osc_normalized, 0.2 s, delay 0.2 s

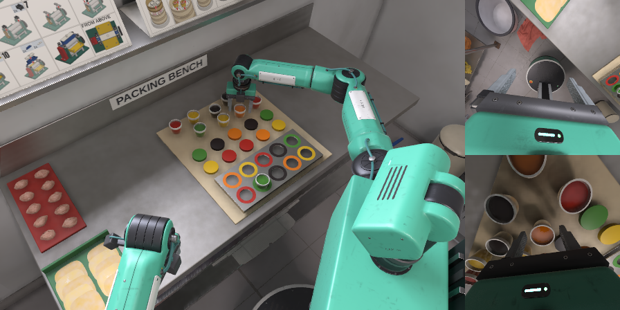R 562 -634 46, 0 1 -100, -96 -27 0, 70. L 483 134 261, 0 0 -100, 0 -100 0, 110. Base. Camera 261 348 1083, 19 -57 -80, -94 -35 3

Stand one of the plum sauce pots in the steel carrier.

[0.000, 0.000, 0.000, 0.002, 0.003, 0.000, 0.26, 0.000, 0.000, 0.000, 0.000, 0.000, 0.000, -1.00, 0.000, 0.000, 0.000]
